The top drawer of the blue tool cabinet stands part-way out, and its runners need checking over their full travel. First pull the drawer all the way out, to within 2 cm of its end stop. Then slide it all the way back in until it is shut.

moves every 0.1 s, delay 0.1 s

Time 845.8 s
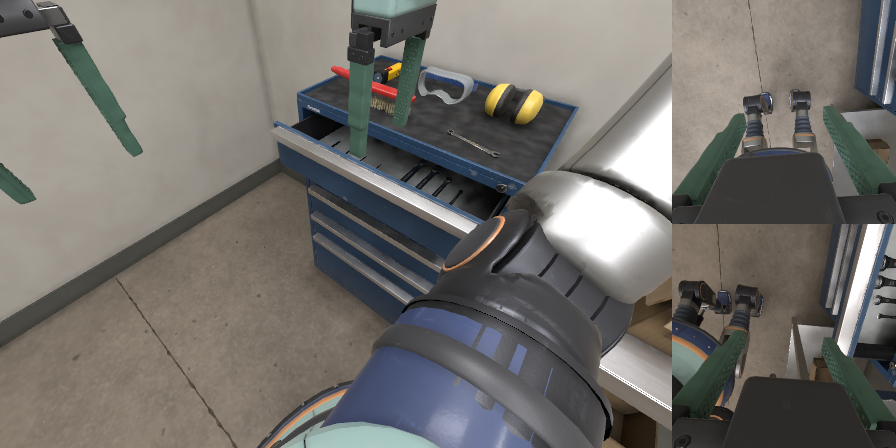C549 R513547328499600500565501576080e582502312 L442541303501600500565500576080e435495232

hold
R502509510501500501500
R505523525502500502500
R507532535503500503500
R508534538503500504500e511530515
R507533538503500504500
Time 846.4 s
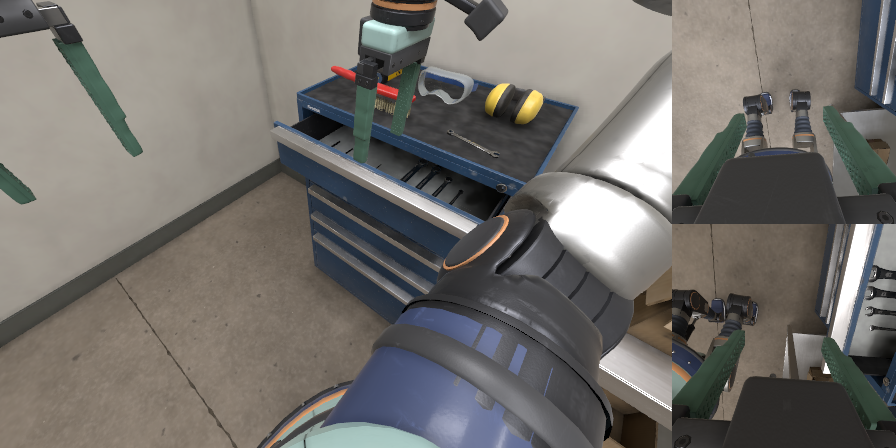C549 R516557339496600503565501576080e585510317 L442541303501600500565500576080e435495232

R507533538504500503500
R507534538504500503500
R508533538504501503500e506516503
R508533538504501503500e504510501
R508533538504500503500e502508502
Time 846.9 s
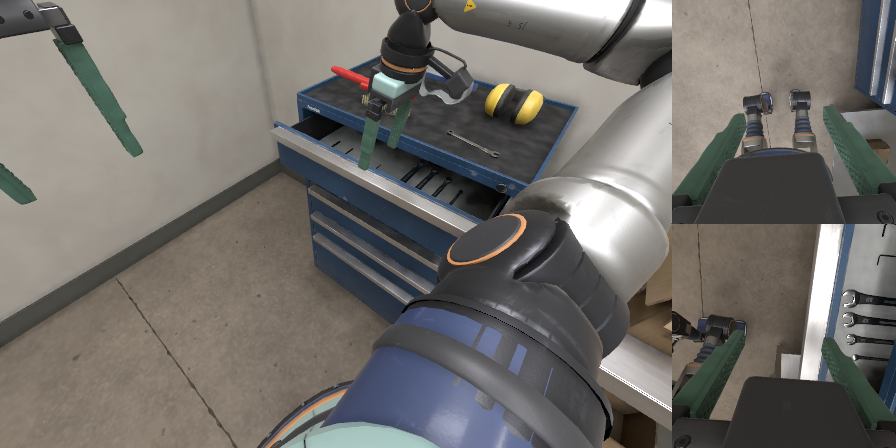C549 R519576359490599508565500576080e589524322 L442541303501600500565500576080e435495232

R507533538503500504500e500508504
R508533539503500504500e500513506
R506524528503501502500e501517506
R502511512
R500501502501500500500
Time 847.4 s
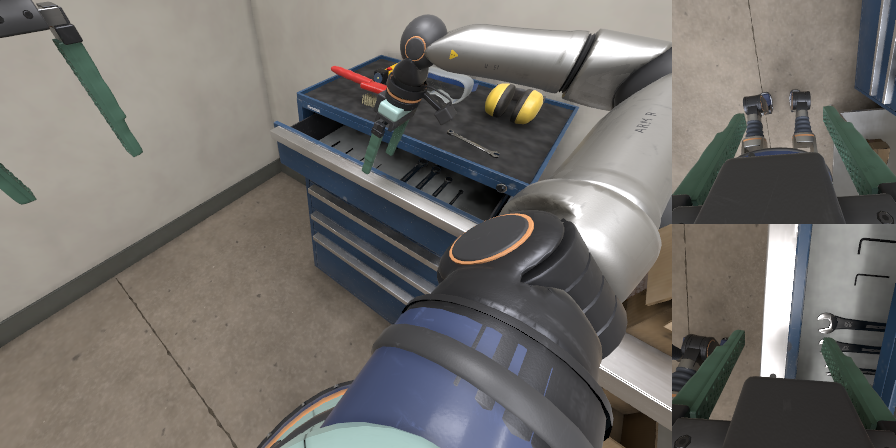C549 R523592376484598513565500576080e589531324 L442541303501600500565500576080e435495232

hold
hold
R499508499
R498522498
R498527498
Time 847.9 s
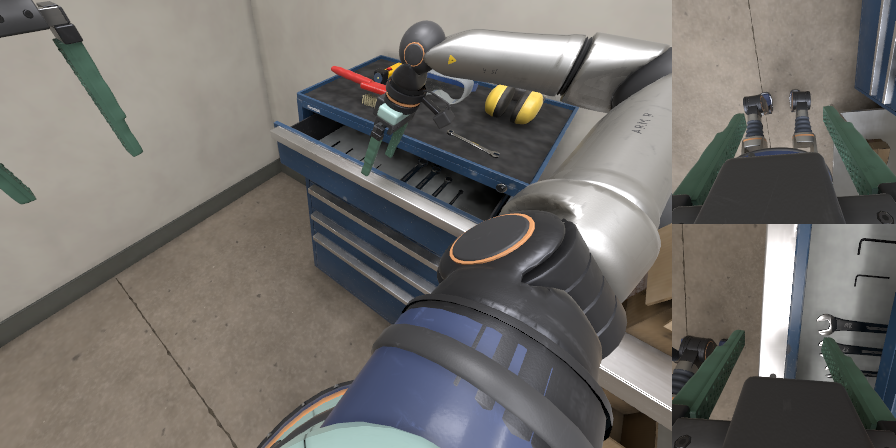C549 R523593376484598513565500576080e589531325 L442541303501600500565500576080e435495232

R499524499500500500460
R500518500501500500460
R500512500501500500460
R500506500500500500460
R500502500500500500460
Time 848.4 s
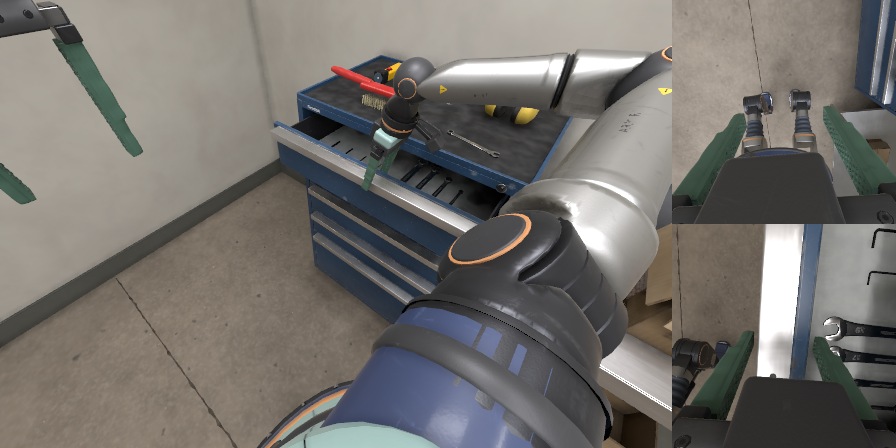C549 R522604376484598514565499576061e589532326 L442541303501600500565500576080e435495232

R500500500500500500460
R501500501500500500490
R501500501500500500490
R501500501500500500490
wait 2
R494500492
R485500482
R475500470
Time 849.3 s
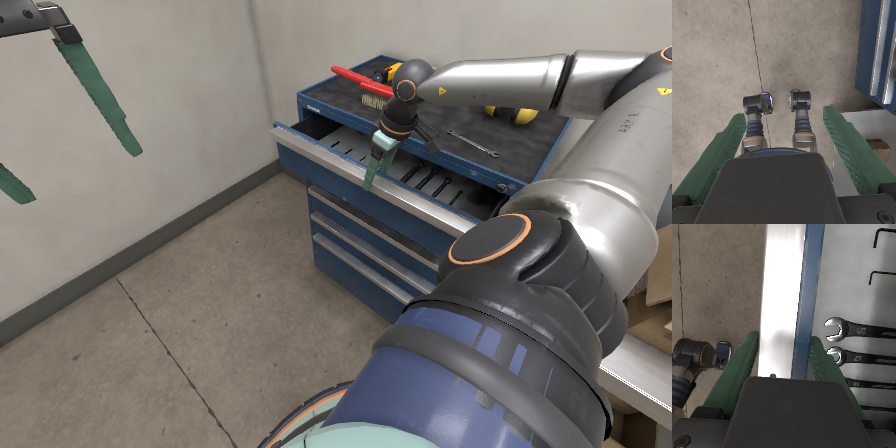C549 R520605374484598514565500576050e589532325 L442541303501600500565500576080e435495232

R470500464
R467501461
R466501459
R465501458499500500500
R465502458
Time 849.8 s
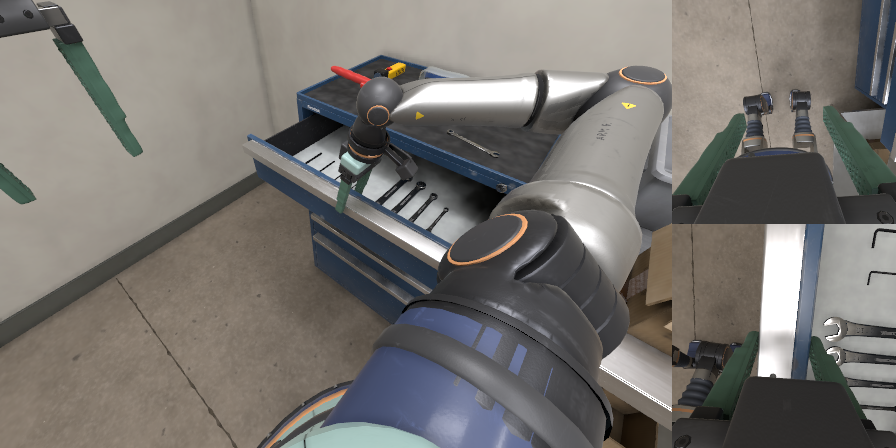C549 R504605355484598515565499576050e585539331 L442541303501600500565500576080e435495232

R465502458499499500500
R466502460e457550521
R469503463
R473503468499499500500
R479503475e467518508
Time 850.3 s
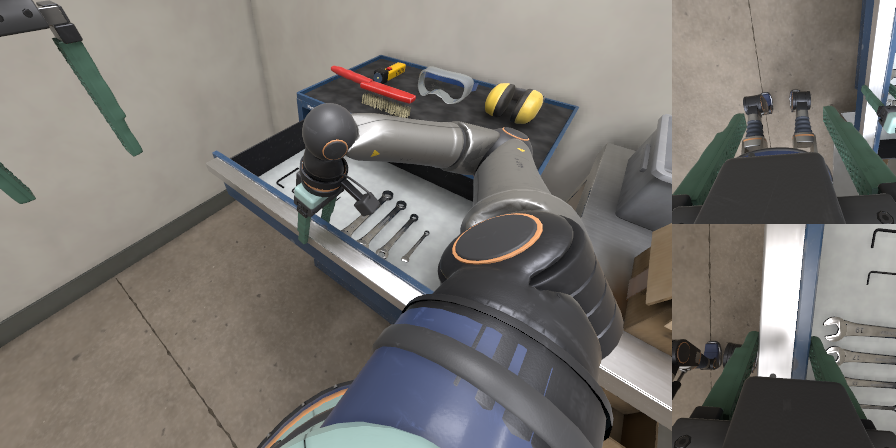C549 R487604335484598515565499576050e565564343 L442541303501600500565500576080e435495233

R484503481e475507506
R488503486e482503504
R491503489e486502502
R495503493e494500501
hold
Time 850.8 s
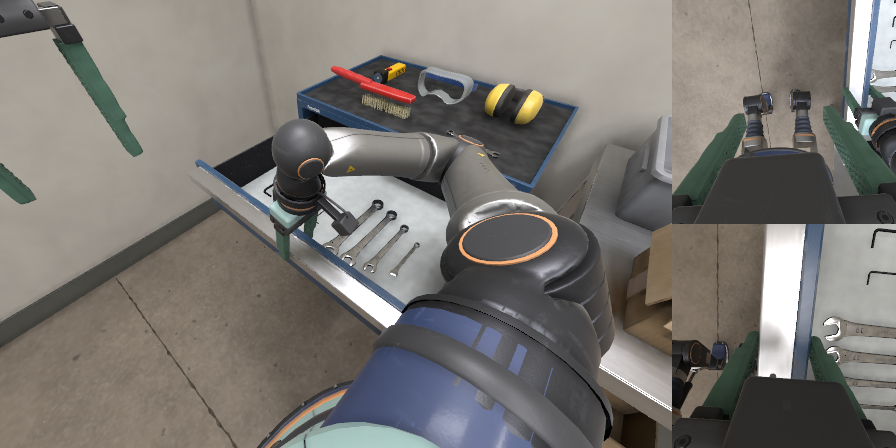C549 R480604327484598515565499576050e552569346 L442541303501600500565500576080e435495232

R499503498
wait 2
R496503495
R494503493e493499502
R494503493
hold
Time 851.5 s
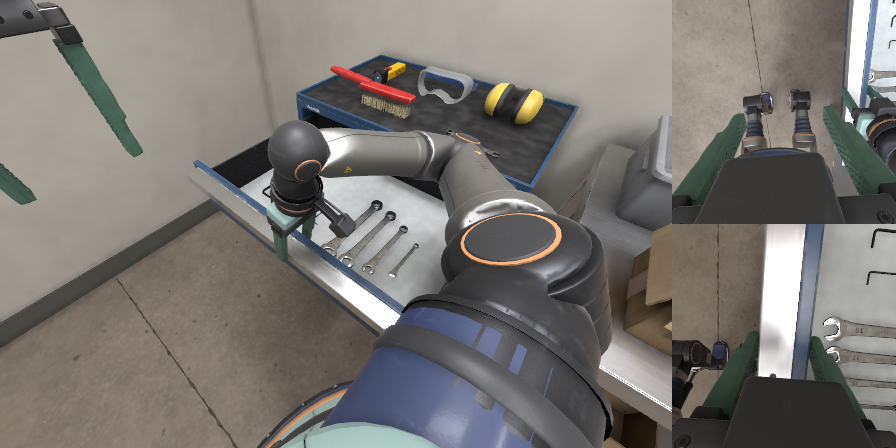C549 R479604326484598515565499576050e550568346 L442541303501600500565500576080e434495232

hold
R494503493499499500516
hold
hold
hold
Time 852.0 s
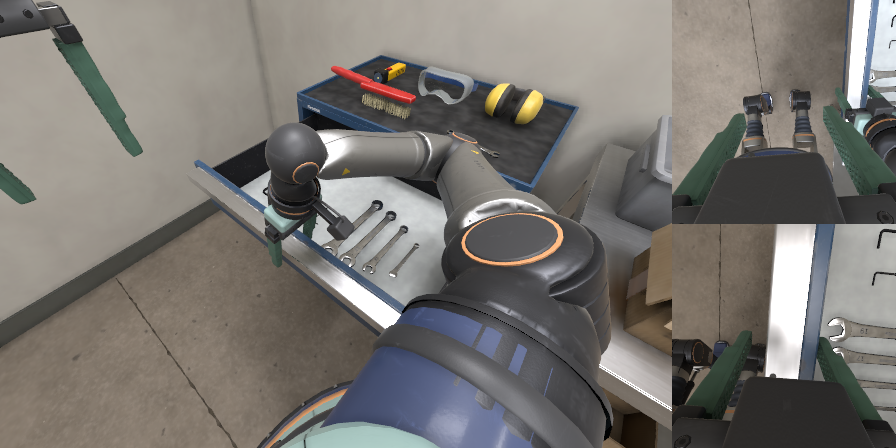C549 R479604325484598515565499576066e550569347 L442541303501600500565500576080e435495233

R501494500499501501500
R503482503499503500500e502482504
R498476498500507500500e492476508
R488479486501511500500e468482508
R478489475501513500500e453485507
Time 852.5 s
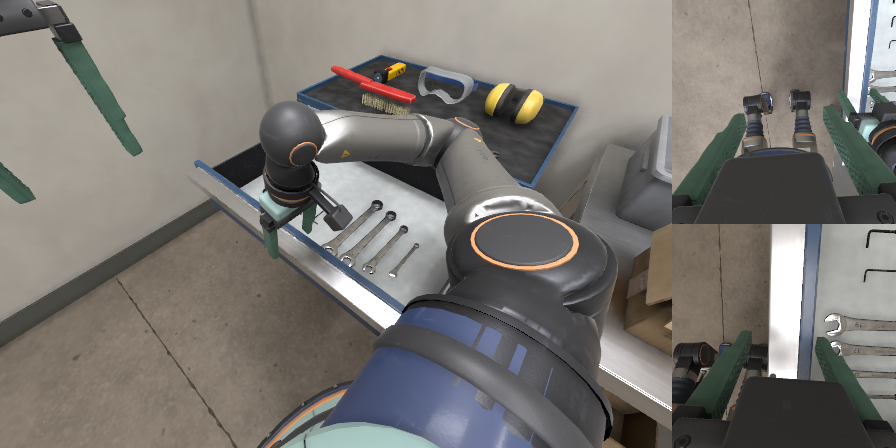C549 R479598325485598515568500573066e548563348 L442541303501600500565500576080e435495232

R473498470501513500500e447482503
R477509475501513500500e459483501
R486521484501514501500e477489500
R496525495500511501500e493493499
R504518505e511495502
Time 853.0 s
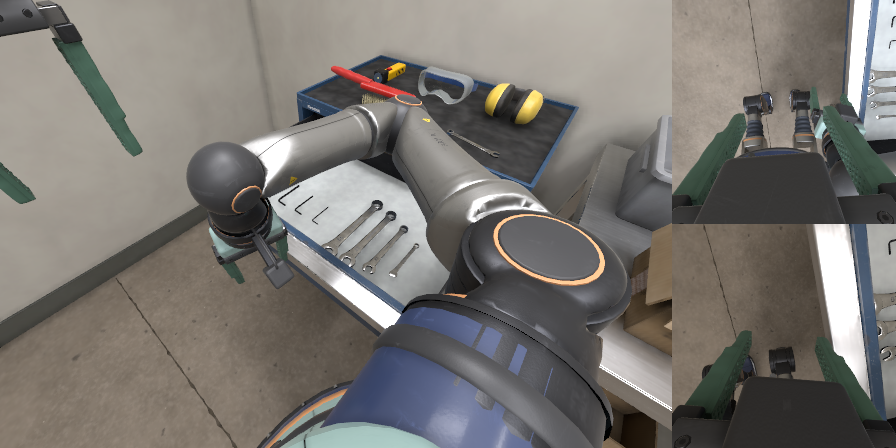C549 R468601312489597521585498552066e525554349 L442541303501600500565500576080e435495233

R513509515
R521503523
R529502533500501499500
R534502538
R538502542
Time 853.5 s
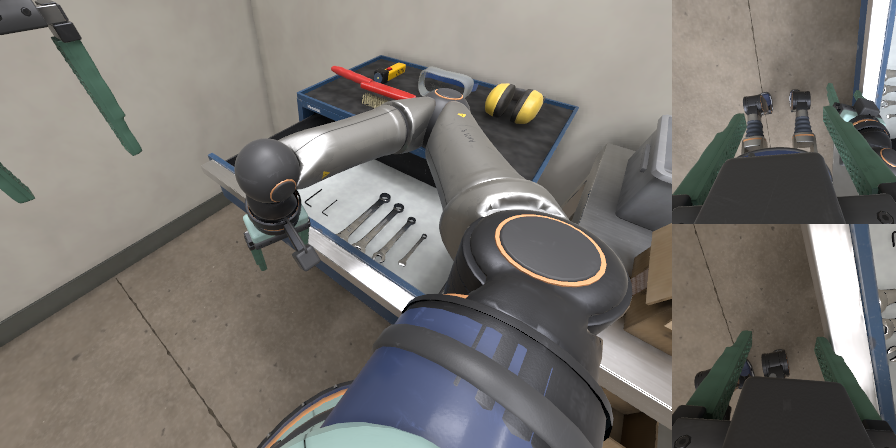C549 R475604321489597520586500550065e540553350 L442541303501600500565499576080e435495233

R538502542
R539501543
R538501542
R538501542500501499500
R538501542
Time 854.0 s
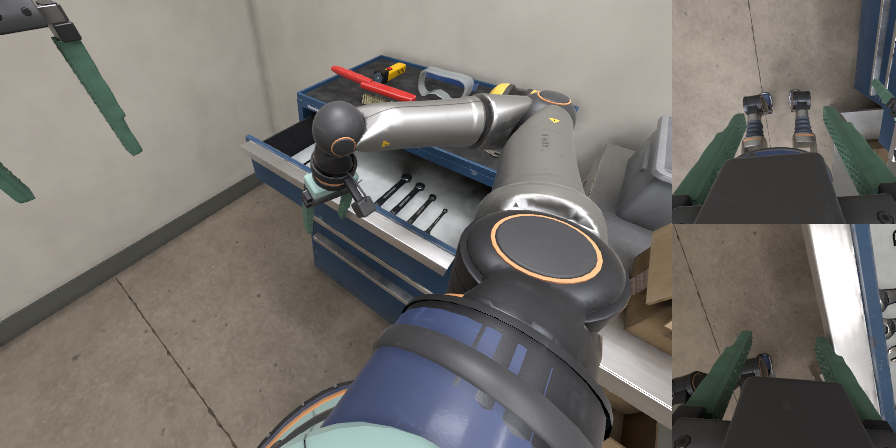C549 R494605343489597520586499550065e572550342 L442541303501600500565499576080e435495233

R539501542500500499500
R539501543
R539500543500501499500
R538500542
R536500539
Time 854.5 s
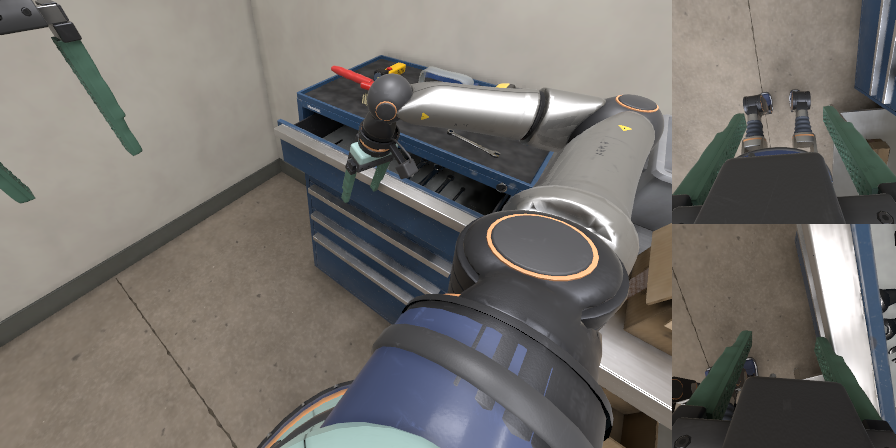C549 R514605368489597520586500551065e588546330 L442541303501600500565500576080e435495233

R532500535
R527500529
R522500523
R518500518
R514500513
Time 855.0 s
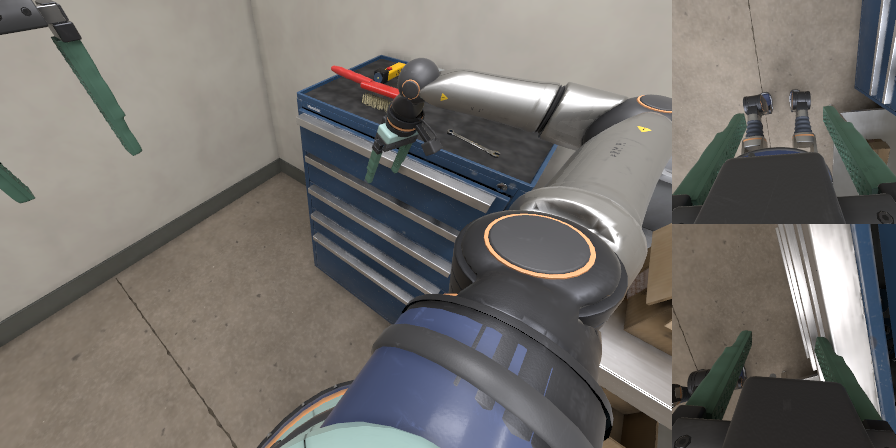C549 R527605382489597520586499551065e591545326 L442541303501600500565500576080e435495233

R509499508500500500500
R503499504
hold
hold
R503500505
R504500506
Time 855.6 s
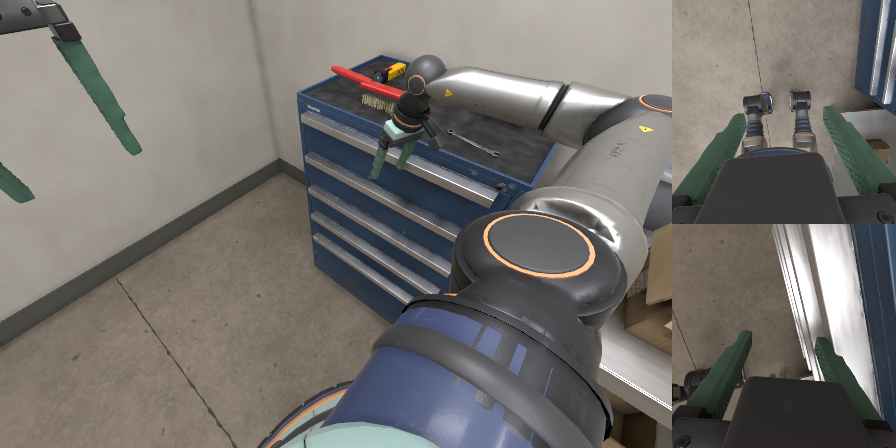C549 R530605385489598519586500550065e591545326 L442541303501600500565500576080e435495233

R505500506
hold
hold
R493498493502500499516
R482494479
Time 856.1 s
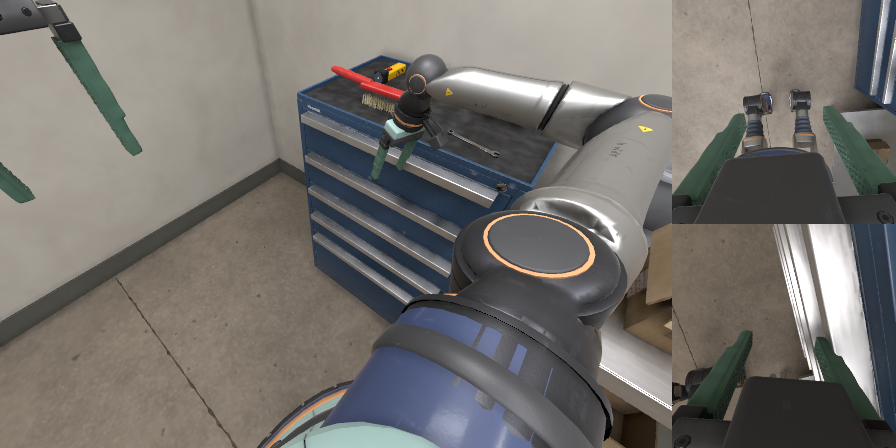C549 R530605385489598519587500550065e591545326 L442541303501600500565500576080e435495233

R474485468
R473476468
R478470474
R485469483
R492480491
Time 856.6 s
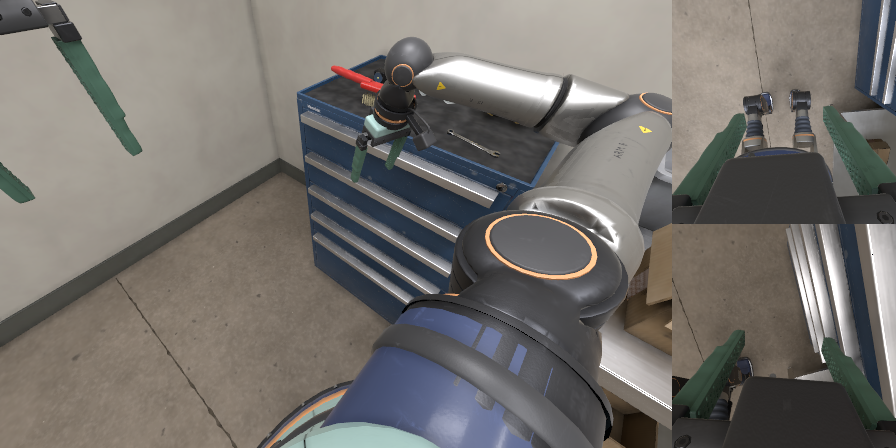C549 R518593371489597521587499550080e590545327 L442541303501600500565500576080e435495233

hold
R500500500
hold
hold
hold
